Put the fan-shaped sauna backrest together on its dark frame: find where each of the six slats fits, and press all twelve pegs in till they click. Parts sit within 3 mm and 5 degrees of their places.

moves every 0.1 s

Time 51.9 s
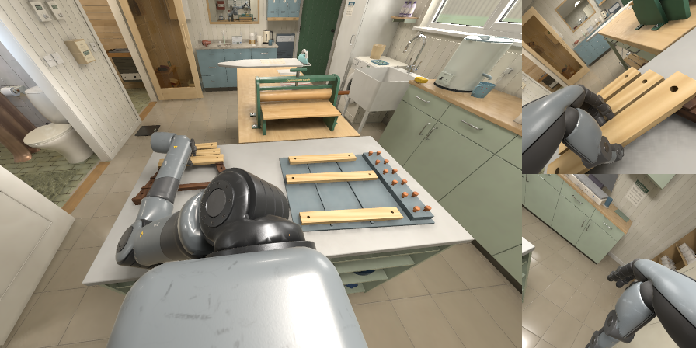C544 R635560227501600500599499511096t517487622i529606623m506607625r482607621e581543145 L417631409500599512512511401040t517481624i526425625m506425625r486457556e437595291 E583545

Lt500501500i500499500m500499500
Lt500502500
Lt500502500i500499500m500499500
hold
L500500500t500503500i500498500m500498500
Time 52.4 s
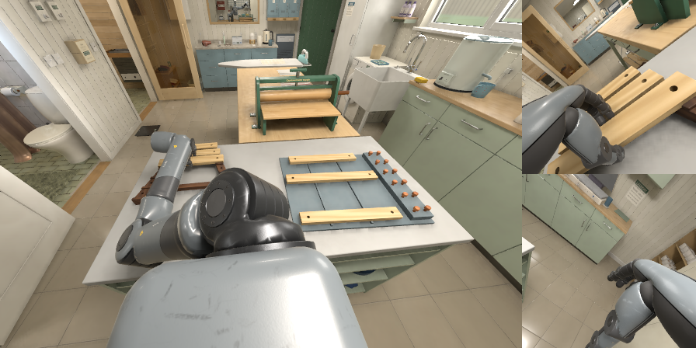C544 R635560227501600500599499511096t517487622i529606623m506607625r482607621e581543145 L417631409500599511512511401045t517484624i526422625m506423625r486457556e436595292 E583545

L500499500i500497500m500497500
L500498501
L499497501
L499496501
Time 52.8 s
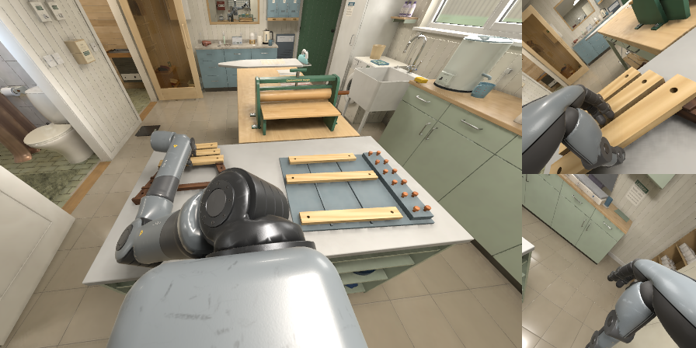C544 R635560227501600500599499511096t517487622i529606623m506607625r482607621e581543145 L417631409500599511512511401049t517486624i527420625m506420625r486457556e436594292 E583545

hold
Li500500499r500501504
Li500501500m500501500r500501505
Li500501500r500500506
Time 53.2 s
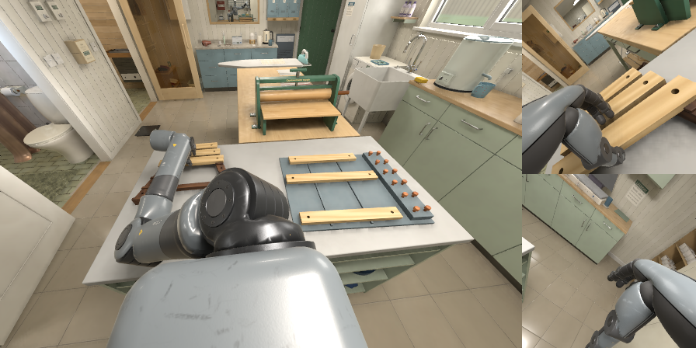C544 R635560227501600500599499511096t517487622i529606623m506607625r482607621e581543145 L417630409500599511512511401050t517486624i527420625m506420625r487458559e436594292 E583545

L501498500t500499500i500501500r500501506
L502490500e503503503
L506482501t500498500i500502500m500502500r500501504e506506505
L524483502499500500500t500496500i500503500m500503499r500501502e507508504
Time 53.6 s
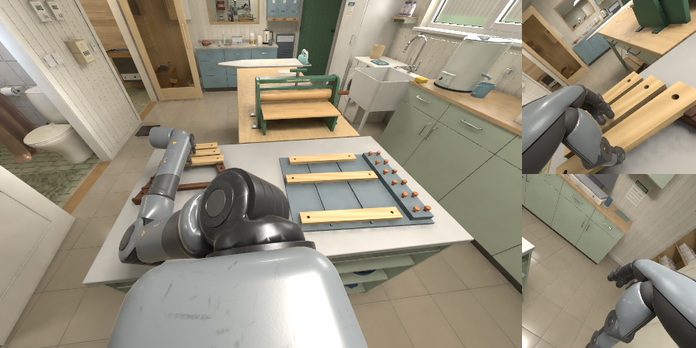C544 R635560227501600500599499511096t517487622i529606623m506607625r482607621e581543145 L419626410500599511512511401048t517485624i526421625m506421625r487459565e437596293 E583545

L543488502t500499500i500501500m500501500e508509503
L552493503499501501500e510511504
L555498504498501500500m500499500
L555499504
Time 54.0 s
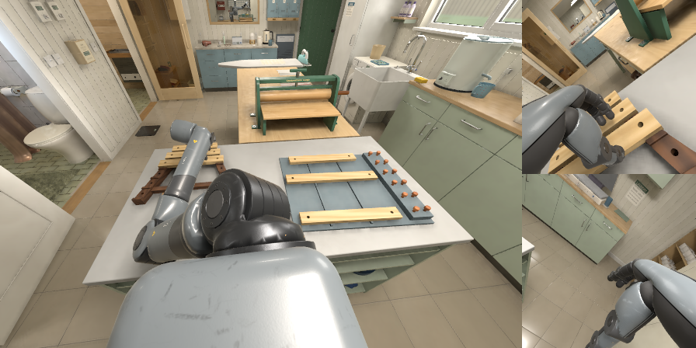C544 R635561227501600500599499511096t517487622i529606623m506607625r482607621e581543145 L440623411500600509511509401045t517484624i526422625m506422625r487460567e442600295 E583545

L555500504499501500500
L555500504499501500500
L555500504498501500500
L555500503
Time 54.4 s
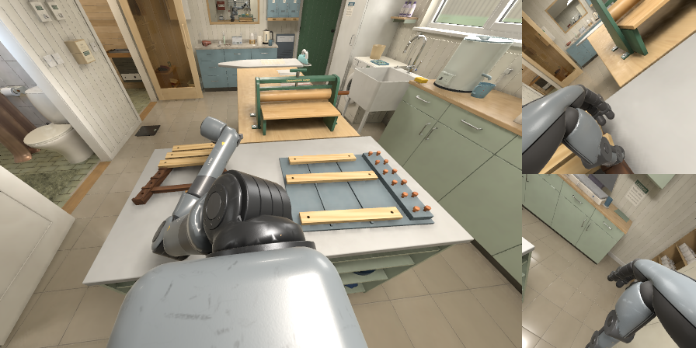C544 R635560227501600500599499511096t517487622i529606623m506607625r482607621e581543145 L464623412500600508510507401046t517484624i526422625m506422625r487460567e448605301 E583545

L555500503
L555500504499501500500
L555500504498501500500
L555500504
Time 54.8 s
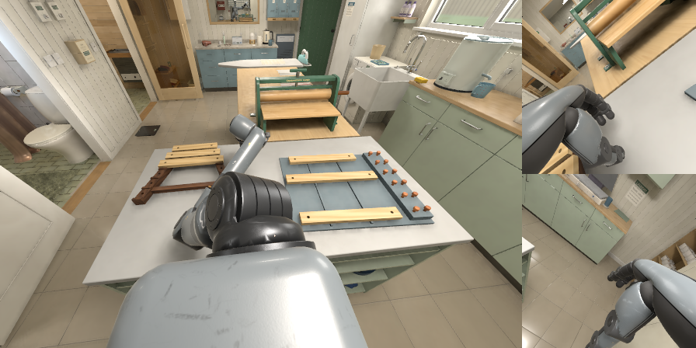C544 R635560227501600500599499511096t517487622i529606623m506607625r482607621e581543145 L489623414500600506509506401046t517484624i526422625m506422625r487460567e457609309 E583545

L555500504499500500500
L555500503499501500500e523502524
L555499503499501500500e524500524
L555499504499501500500e529499524
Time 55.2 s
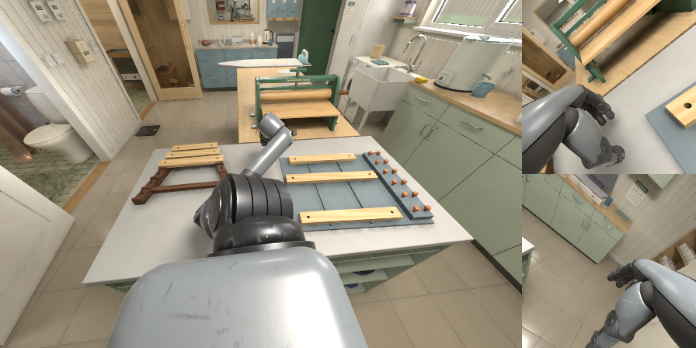C544 R635560227501600500599499511096t517487622i529606623m506607625r482607621e581543145 L513623415500600504508504400046t517484624i526422625m506422625r487460567e468610320 E583545

L555500504498501500500e532499523
L555500503e533498521
L555500503e535496520
L555500504499501500500e537495519
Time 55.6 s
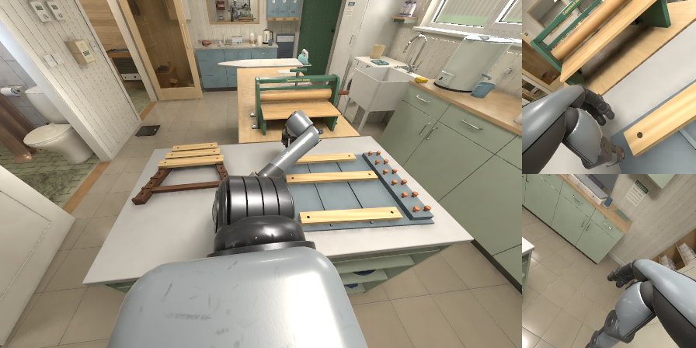C544 R635560227501600500599499511096t517487622i529606623m506607625r482607621e581543145 L538623416499600502508502400046t517484624i526422625m506422625r487460567e483609329 E583545

L555499504e538493517
L555500503499501499500e539491515
L555502503e540490512
L552506503e539490509
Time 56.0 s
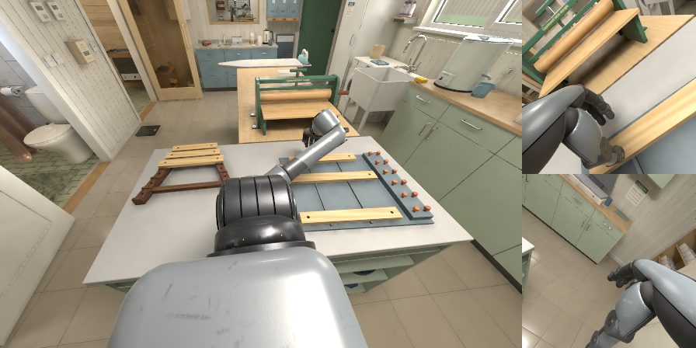C544 R635561227501600500599499511096t517487622i529606623m506607625r482607621e581543145 L562624418499600500507500400046t517484624i526422625m506422625r487460567e500605336 E583545

L547510503499500500500e536491506
L533515502e524494502
L517515501e511499498
L505510500501501499500
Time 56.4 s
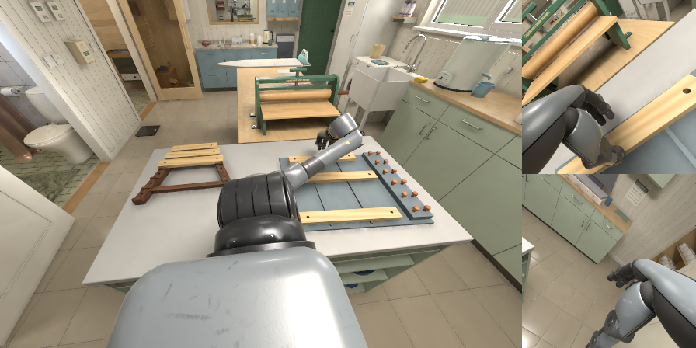C544 R635561227501600500599499511096t517487622i529606623m506607625r482607621e580543145 L577629419499600499507499400046t517484624i526422625m506422625r487460567e512602338 E583545

hold
hold
hold
L500504499
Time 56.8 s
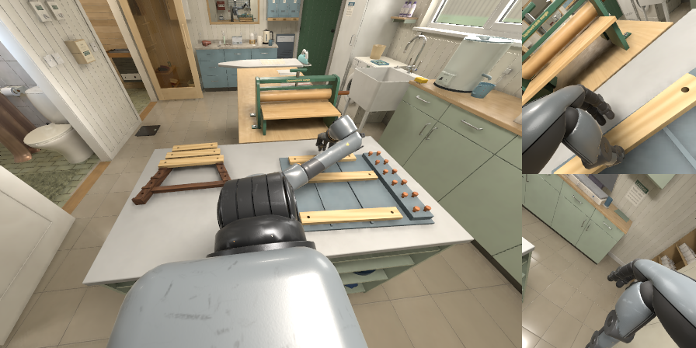C544 R635560227501600500599499511096t517487622i529606623m506607625r482607621e581543145 L577630419499600500506500400046t517484624i526422625m506422625r487460567e512603337 E583545

L499508499500499500500
L499510499
L499511499500499499500
L500510500
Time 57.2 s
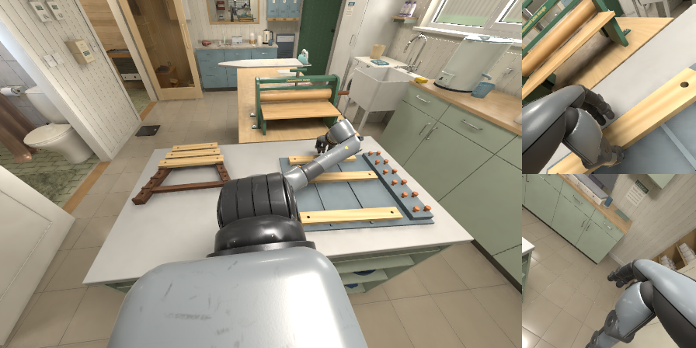C544 R635560227501600500599499511096t517487622i529606623m506607625r482607621e581543145 L577634419500600500507500400046t517484624i526422625m506422625r487460567e511604336 E583545

L500509500
hold
hold
hold
Lt500495500i499505500m500505500
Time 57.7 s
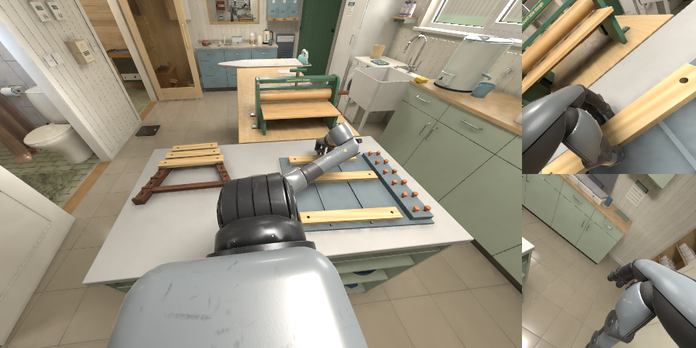C544 R635560227501600500599499511096t517487622i529606623m506607625r482607621e581543145 L577637419500600500507500400046t517484624i526422625m506422625r487460567e511604336 E583545

L500500500
Lt500495500i499506500m500505500
Li500502499m500501499
Lt501489498i500505499m500504499r500500498
Lt502482496i499507498m500507497r500500497
Li499508499
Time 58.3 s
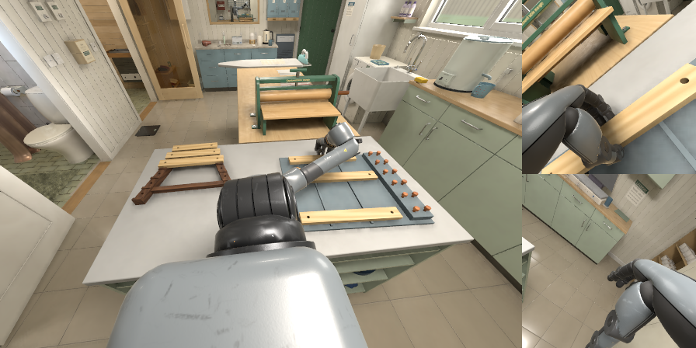C544 R635560227501600500599499511096t517487622i529606623m506607625r482607621e581543145 L577637419500600500507500400040t517482624i526425625m506425624r487460565e511604336 E583545

Lt502482497i499510499m500509498r500500497
Lr500500497
Li499510498
Lr500500497
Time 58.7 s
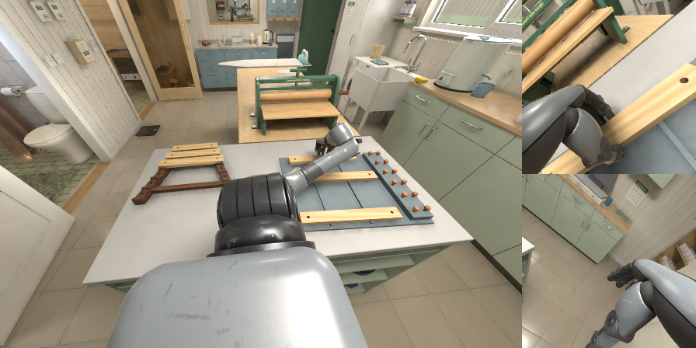C544 R635560227501600500599499511096t517487622i529606623m506607625r482607621e581543145 L577637419500600500507500400040t517481624i526425625m506425625r487460562e511604336 E583545

L500495500
L500485500
L495474501r500499498
L486466503
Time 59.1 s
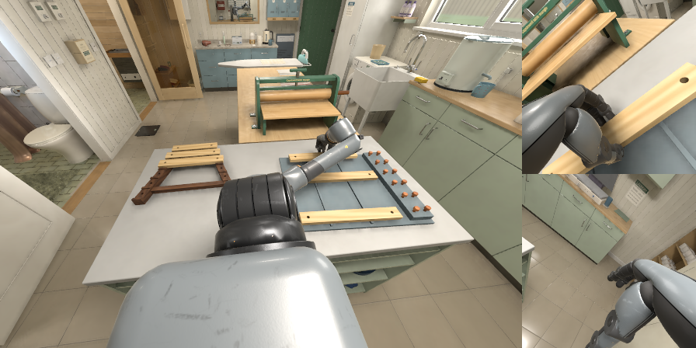C544 R635560227501600500599499511096t517487622i529606623m506607625r482607621e581543145 L576631419500600500507500400040t517482624i526425625m506425625r487460559e511603336 E583545

L472468505501499500500
L458477507m500508498r500499498
L450487509502500501500
L447495509502500501500e462505496
